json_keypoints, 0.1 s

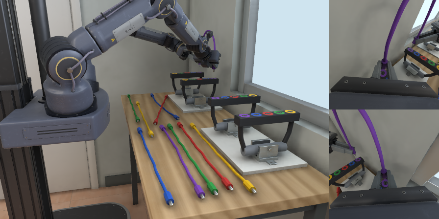R 683 179 211, 61 62 -50, 71 -71 0, 15. L 682 387 209, 62 -61 -50, -70 -71 0, 15. Base. Camera 185 -989 376, 20 93 -30, 98 -22 -1
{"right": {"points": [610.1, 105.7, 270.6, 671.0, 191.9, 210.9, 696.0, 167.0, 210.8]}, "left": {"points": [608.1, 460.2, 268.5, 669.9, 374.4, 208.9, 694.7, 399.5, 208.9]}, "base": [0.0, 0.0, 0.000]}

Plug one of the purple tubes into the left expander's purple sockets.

{"right": {"points": [609.8, 104.8, 262.6, 676.0, 185.7, 202.9, 690.2, 171.6, 202.9]}, "left": {"points": [608.0, 460.5, 261.3, 675.0, 380.0, 201.8, 689.2, 394.4, 201.7]}}
